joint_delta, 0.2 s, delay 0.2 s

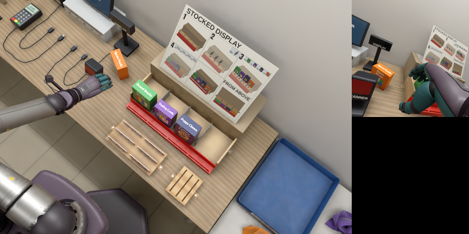R joints -91 74 -50 104 91 -14 6, 505 330 216, 44 10 -89, 87 -28 40, 70, tips 15 4 124, 21 89 126, 4 89 126, -13 89 121, -28 91 108. Torso joints 924. Base. Camera 229 -215 1322, 31 17 -94, 61 -79 7

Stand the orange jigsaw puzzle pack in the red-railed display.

R677465611398163444859499t500500500i500500500m500500500r500500500l500500500 B500500500
